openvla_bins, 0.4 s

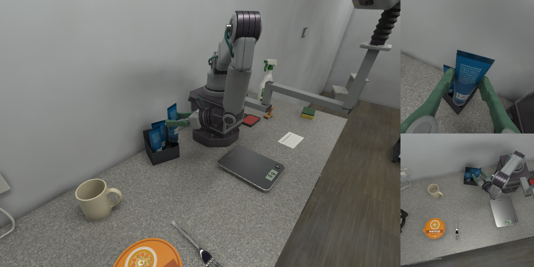R -92 -51 727, -86 2 51, 44 -47 76, 50. Camera 539, 2 -84 -54

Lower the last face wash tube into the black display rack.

123 126 131 131 126 127 103
